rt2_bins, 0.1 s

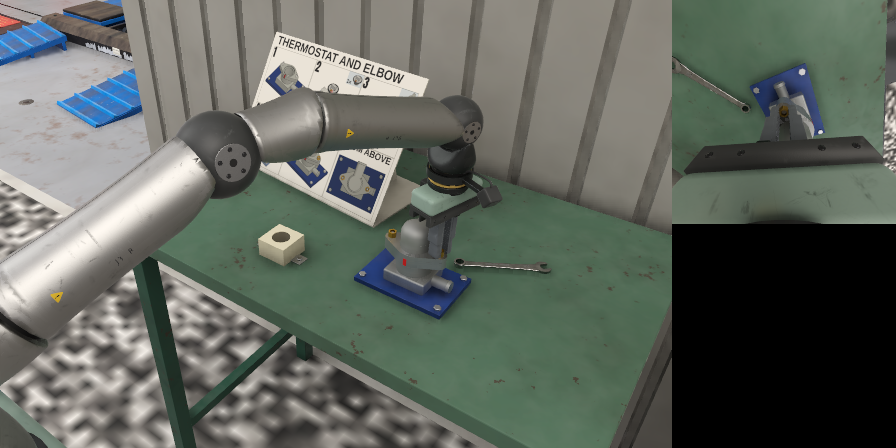R 711 -226 96, 0 0 -100, -96 29 0, 12. Base. Camera -43 -569 704, 66 49 -57, 59 -81 0

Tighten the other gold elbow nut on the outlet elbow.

0 128 128 128 128 129 128 193 128 128 128
